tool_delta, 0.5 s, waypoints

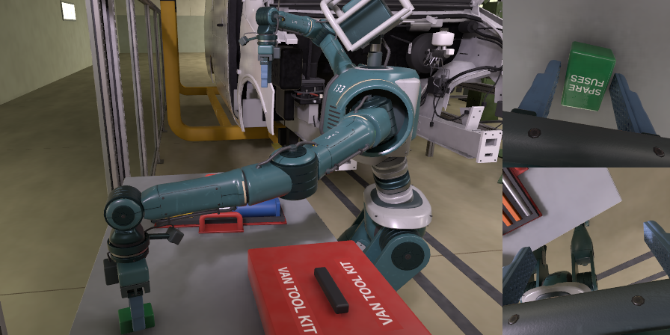R 52 175 1440, 0 100 0, 14 0 99, 110. L -208 493 635, 1 100 -1, 36 -1 -93, 51. Base. Camera 518, 0 32 95, 100 0 0

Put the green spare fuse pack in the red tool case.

R500500500 L499500486500500500479
